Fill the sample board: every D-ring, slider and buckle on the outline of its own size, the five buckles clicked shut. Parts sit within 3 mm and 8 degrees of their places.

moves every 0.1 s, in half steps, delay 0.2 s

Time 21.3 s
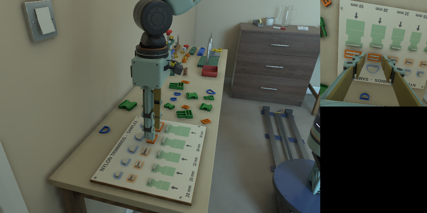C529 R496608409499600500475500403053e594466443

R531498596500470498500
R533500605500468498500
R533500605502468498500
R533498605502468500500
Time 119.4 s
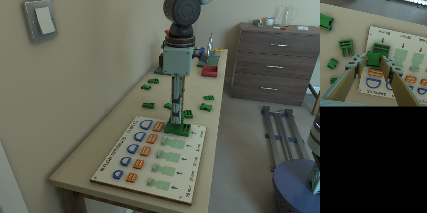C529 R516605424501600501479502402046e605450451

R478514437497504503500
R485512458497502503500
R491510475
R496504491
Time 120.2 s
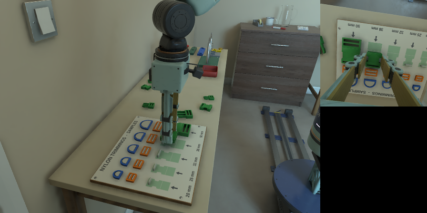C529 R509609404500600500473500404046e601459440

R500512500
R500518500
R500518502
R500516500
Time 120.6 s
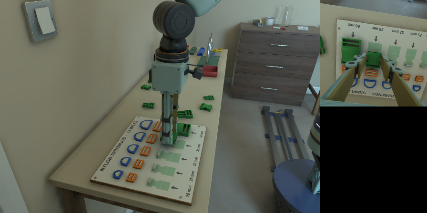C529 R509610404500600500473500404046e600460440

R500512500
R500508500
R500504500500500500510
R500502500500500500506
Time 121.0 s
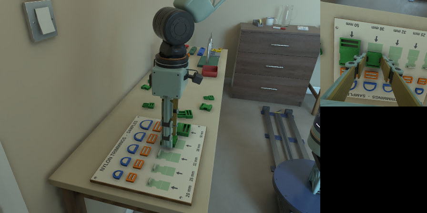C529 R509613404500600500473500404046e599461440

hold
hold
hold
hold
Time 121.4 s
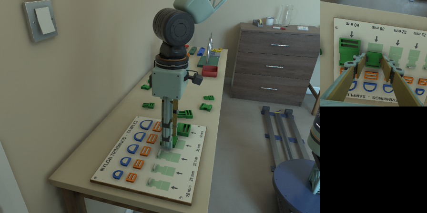C529 R509614404500600500473500404053e599461440

R500482500
R500468500
R503462505500498500500
R507472515500496500504
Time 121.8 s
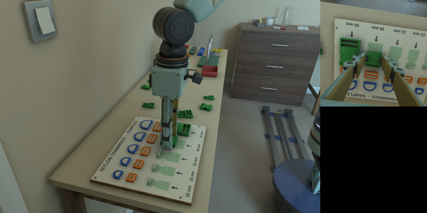C529 R509612404500600500473500404053e599461440

R516480535500492500500
R524484556500488500500
R535494578500484498500
R542498591500480498500
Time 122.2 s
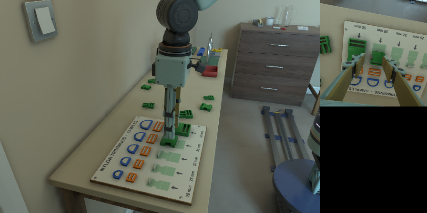C529 R512606409499600500478500403057e603456442

R548498598502478498500
R545500597502478500500
R545504597502478498500
R543506595502482498500
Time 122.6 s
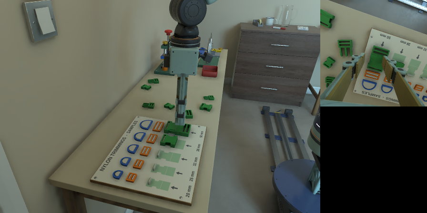C529 R520606428499600499492499400057e608447453

R536512580503488497500
R530514563503492497500
R519516541
R512510526
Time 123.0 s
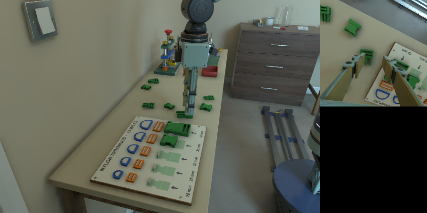C529 R529607447499600498504499400057e612440464

hold
R501502504
hold
hold
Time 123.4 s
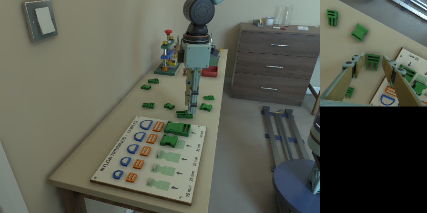C529 R531609451500600499505499400057e612440467

R500512500
R500526500
R500532498
R500526498
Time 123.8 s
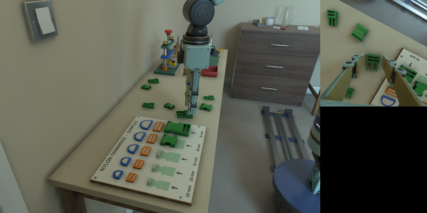C529 R531611452500600500505500400057e611440467

R500516500
R500510500
hold
hold
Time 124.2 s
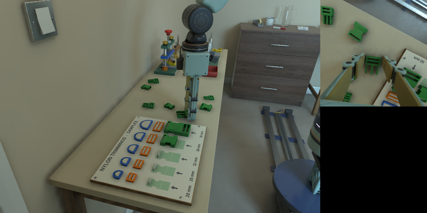C529 R531616452500600500505500400057e608443466

hold
R500500500500500500481
hold
hold
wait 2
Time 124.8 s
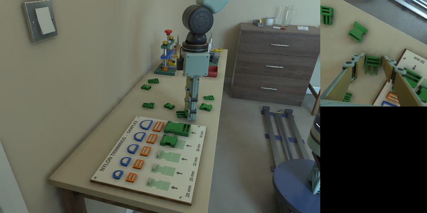C529 R531616451500600500505500400057e608444466

hold
hold
hold
R500480500
R500460500
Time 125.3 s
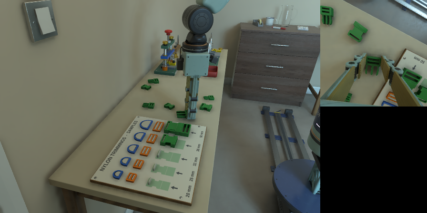C529 R531616451500600500505500400046e608444466

R501452494500502500500
R499462484500504500500
R498474462500508500500
R497482439500512500500
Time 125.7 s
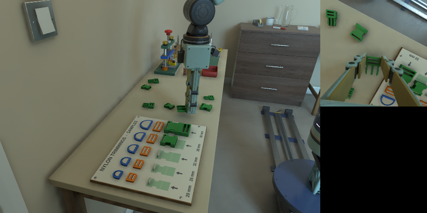C529 R531609451500600500504500400046e612440466

R496494413502516500500
R495498399500520498500
R497502390498522498500
R495502391496522501500
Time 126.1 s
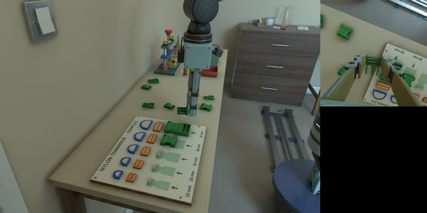C529 R530605436500600501494501400046e614440460

R495504391496520501500
R496506396498516500500
R495512411496512501500
R497516429496508501500
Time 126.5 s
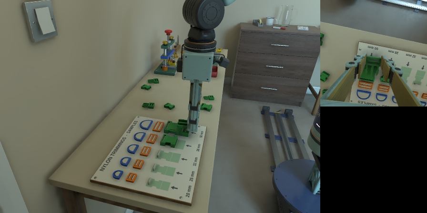C529 R529606413501600501478501402046e613444447

R498512453
R498510472
R497506488
R499502496
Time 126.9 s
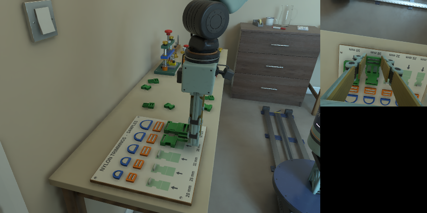C529 R529608400501600501474501404046e612449438

hold
hold
R500510502
R500520502
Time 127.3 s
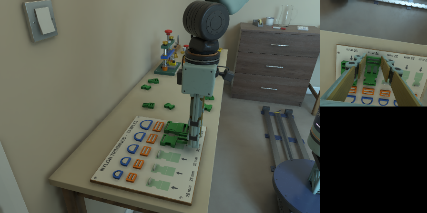C529 R529609399500600499474500403046e611449437

R500524502
R500518502
R496510501
R492506502
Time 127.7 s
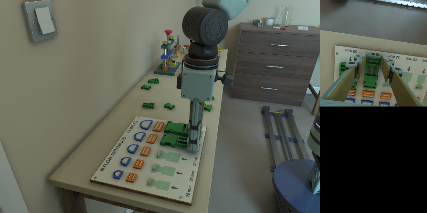C529 R529613399501600500474500403046e610451437

R481502506
R469502509
R463500510
R465500510
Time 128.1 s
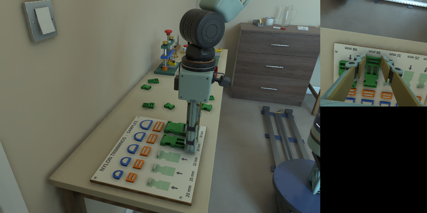C529 R526614400501600500474500403046e608452437

R473500508
R483502506
R488500503
R488500503
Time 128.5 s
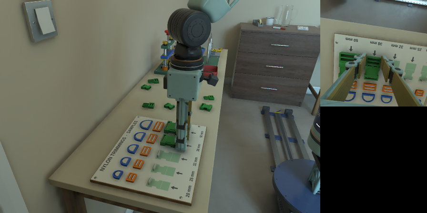C529 R520614402501600499474500403046e604456438

R488502503
R490502502
R496502501
R500502500
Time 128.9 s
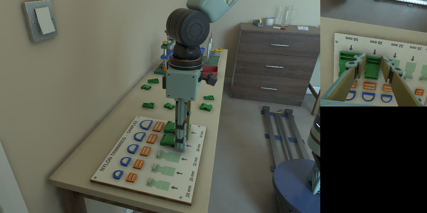C529 R519614402502600500474500403046e604457438

R504500499
R504500499
R504500499
hold
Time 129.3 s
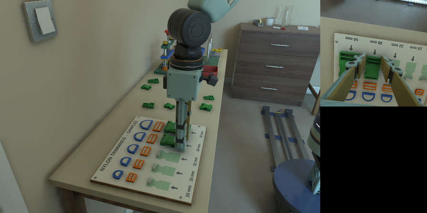C529 R520614402501600499474500403046e604456438

hold
R500500500500500500510
R500500500500500500507
hold
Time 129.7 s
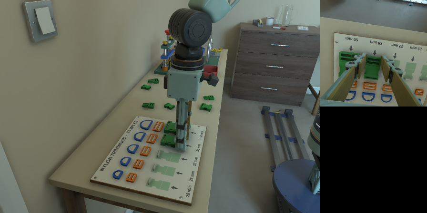C529 R520614402500600500474500403046e605456438

R498500500
hold
hold
hold
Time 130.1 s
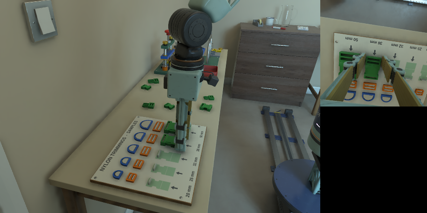C529 R519614402500600500474500403053e605456438

hold
R500484500
R502470500
R503464505
R505472513500502500497
